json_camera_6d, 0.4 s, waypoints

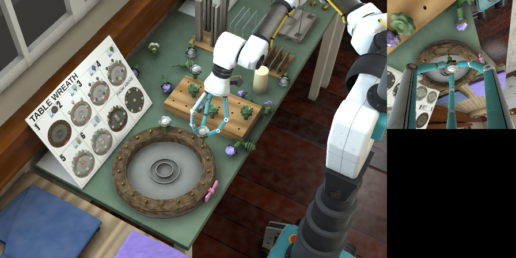R 32 2 1674, -25 81 53, 2 55 -84, 33, tips 0 -22 198, 19 12 198, -21 13 199. Base. Camera 2229, -1 -62 -78
{"arm": {"position": [0.032, 0.002, 1.674], "rotation": [0.968, 0.199, 0.151, 0.017, 0.548, -0.836], "gripper": 0.033, "thumb": [0.000, -0.022, 0.198], "index": [0.019, 0.012, 0.198], "middle": [-0.021, 0.013, 0.199]}, "base": [0.000, 0.000, 0.000]}

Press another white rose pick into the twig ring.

{"arm": {"position": [0.034, 0.009, 1.682], "rotation": [0.961, 0.218, 0.173, 0.027, 0.545, -0.838], "gripper": 0.018, "thumb": [0.000, 0.000, 0.191], "index": [-0.009, -0.005, 0.186], "middle": [0.010, -0.005, 0.186]}, "base": [0.000, 0.000, 0.000]}
